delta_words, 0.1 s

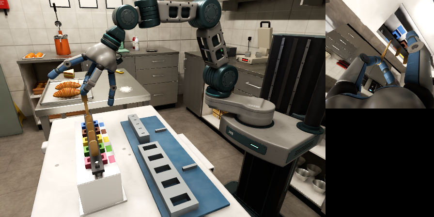R -254 204 598, -53 82 -23, 40 0 -92, 0, tips 0 -7 156, 97 0 156, 0 9 157, -98 0 155. Base. Camera 1297, 0 41 91, 100 0 0

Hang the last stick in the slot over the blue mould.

R down 3t500508495i500500500m500486491r500500500 B500500500
